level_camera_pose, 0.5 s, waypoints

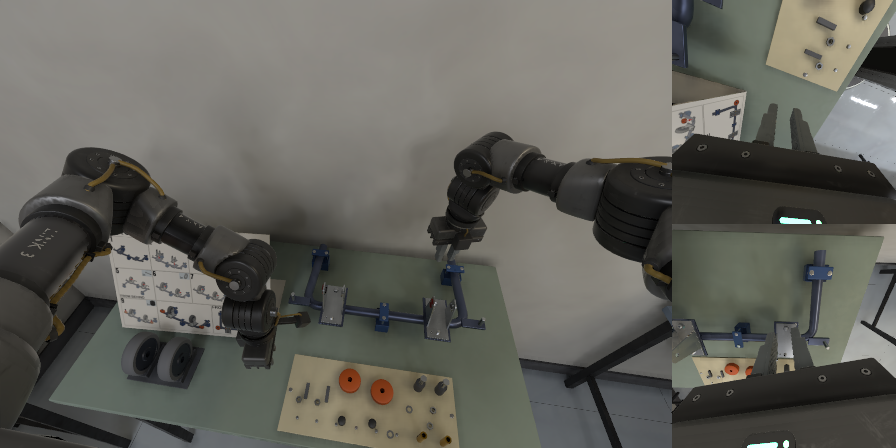R 268 604 462, 0 100 1, 99 0 11, 20. L -147 690 256, 0 100 0, -3 0 -100, 20. Base. Camera 817, 0 73 69, 100 0 0
R567651366500600501599500511020 L463673314500600500497500400020 B500500500

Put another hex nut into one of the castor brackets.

L479691299500600500509500400020
